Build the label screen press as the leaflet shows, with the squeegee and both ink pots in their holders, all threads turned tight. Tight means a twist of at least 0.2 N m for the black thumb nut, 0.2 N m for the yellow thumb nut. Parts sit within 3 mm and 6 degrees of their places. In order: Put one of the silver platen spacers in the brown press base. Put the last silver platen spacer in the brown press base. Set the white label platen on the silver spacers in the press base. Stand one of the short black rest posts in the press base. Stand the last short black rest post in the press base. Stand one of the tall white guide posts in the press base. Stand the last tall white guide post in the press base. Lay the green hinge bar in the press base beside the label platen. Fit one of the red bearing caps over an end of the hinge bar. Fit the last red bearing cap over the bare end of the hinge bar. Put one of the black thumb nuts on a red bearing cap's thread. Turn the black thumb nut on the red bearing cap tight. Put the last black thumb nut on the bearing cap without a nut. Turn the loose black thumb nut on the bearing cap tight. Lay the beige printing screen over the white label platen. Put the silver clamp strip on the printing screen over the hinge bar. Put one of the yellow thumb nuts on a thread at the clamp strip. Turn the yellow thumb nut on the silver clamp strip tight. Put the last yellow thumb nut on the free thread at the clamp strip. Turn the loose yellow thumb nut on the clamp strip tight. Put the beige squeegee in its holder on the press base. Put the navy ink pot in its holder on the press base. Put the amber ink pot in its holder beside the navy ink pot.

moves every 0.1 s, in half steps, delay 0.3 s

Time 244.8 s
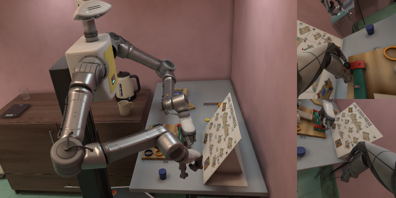C527 R518694449500600500577500564017t516527622i517575623m507547580r489543571e415632414 L525717527499600500470499596017t516473623i518426624m506453580r489457571e507652638

hold
hold
L495496503
L495498503
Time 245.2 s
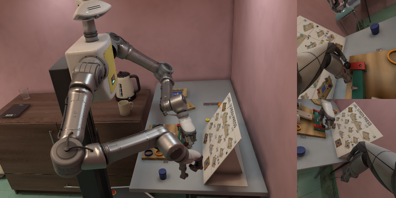C527 R519694449500600500577500564017t516527622i517575623m507547580r489543571e416632414 L525718527500600500466500594017t516473623i518426624m506453580r489457571e505654638

L496498502
hold
hold
Lt501496500i500503500
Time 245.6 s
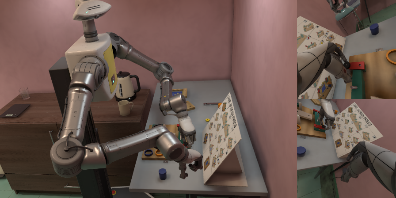C527 R518694449500600500577500564017t516527622i517575623m507547580r489543571e415632414 L525717528500600500466500594017t516473623i518426624m506453580r489457571e505654638

Lt501494500i500505500
Li500505500
Lt501494500i500501500
Lt501494500
Lt501490497i502511496m500500499r500500499
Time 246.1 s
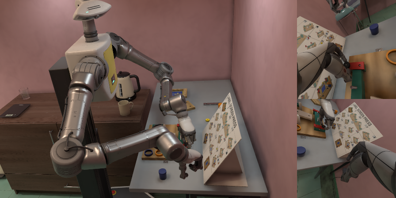C527 R518694449500600500577500564017t516527622i517575623m507547580r489543571e415632414 L525717527500600500466500594013t516469623i518428624m506453580r489457571e505654638

Lt502481492i504521490m500500496r500500497
Lt503473487i506528484
L499498502500512500500t502474488i505527485m500500497r500500497
L499498502500534500500t503473488m500500497r500500497
